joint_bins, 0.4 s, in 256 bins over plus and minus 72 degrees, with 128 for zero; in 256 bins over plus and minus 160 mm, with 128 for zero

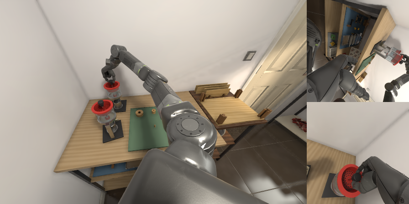R joints 78 52 -45 47 76 -76 -27, 597 -516 1121, 0 0 -100, 97 25 0, 15, tips 15 25 124, 15 66 125, 7 44 74, -10 41 66, -21 40 59. L joints -18 29 -13 115 100 -59 78, 257 47 950, -4 -91 41, -30 41 86, 96, tips 15 12 123, 21 -106 124, 4 -106 125, -13 -107 122, -28 -104 102. Torso joints 380. Base. Head -63 41. Camera 30 -77 1481, 35 -68 -65, -89 -46 0

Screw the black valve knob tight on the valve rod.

122 133 121 153 97 130 199 0 130 143 122 130 115 122 128 128 125 128 128 125 129 129 126 128 128 128 128 128 128 128 255 128 128 128 128 128 128 128 128 128 128 128 128 128 128 128 128 128 128 128 128 128
